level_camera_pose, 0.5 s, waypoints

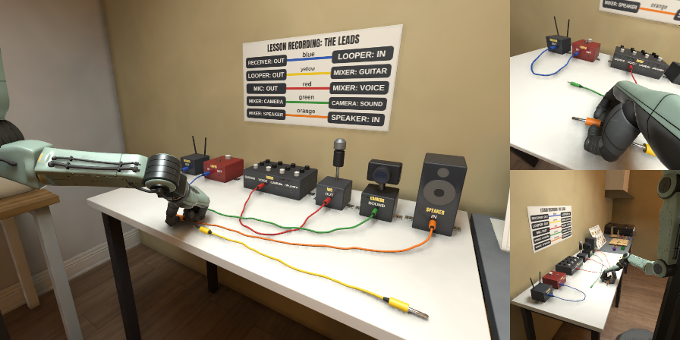R -221 377 718, -34 91 25, 59 0 81, 7, tips 23 36 129, 24 72 131, 8 52 89, -14 48 79. Base. Camera 375, 0 30 96, 100 1 0
R445594429466591525559500581007t500500500i500500500m500500500r500500500 B500500500

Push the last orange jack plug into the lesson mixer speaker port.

R445594429466591525559500581000t500508497i501490497m500500497r500501498
